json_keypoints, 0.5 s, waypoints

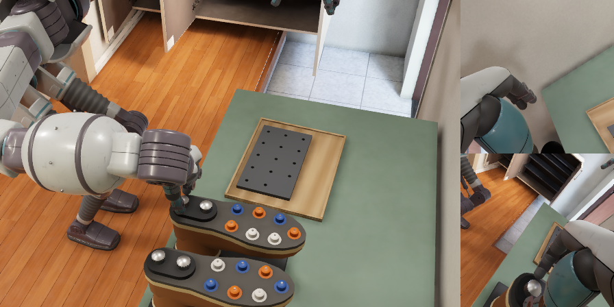R 626 -612 199, 3 0 -100, -4 100 0, 17, tips 22 32 153, 23 84 154, 9 54 93. L 760 -25 346, 0 0 -100, -100 0 0, 119, tips 22 14 152, 30 -130 154, 6 -130 154. Base. Camera 921 -1332 1052, -19 70 -69, 97 26 0
{"right": {"points": [622.3, -612.0, 318.9, 626.5, -630.2, 198.9, 625.0, -593.2, 199.0], "thumb": [21.7, 31.7, 153.4], "index": [22.9, 83.9, 154.4], "middle": [8.6, 54.4, 92.9]}, "left": {"points": [760.6, -24.7, 466.1, 691.0, -24.6, 346.2, 830.0, -24.5, 346.1], "thumb": [21.5, 13.6, 151.9], "index": [29.9, -129.6, 153.6], "middle": [5.8, -130.2, 154.5]}, "base": [0.0, 0.0, 0.000]}

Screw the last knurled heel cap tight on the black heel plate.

{"right": {"points": [623.5, -609.4, 317.6, 633.5, -625.1, 197.6, 615.3, -593.6, 197.5], "thumb": [21.5, 31.4, 153.4], "index": [22.8, 83.7, 154.4], "middle": [8.7, 54.3, 92.5]}, "left": {"points": [760.3, -24.3, 466.0, 690.6, -24.2, 346.1, 829.6, -24.2, 345.8]}, "base": [0.0, 0.1, 0.000]}
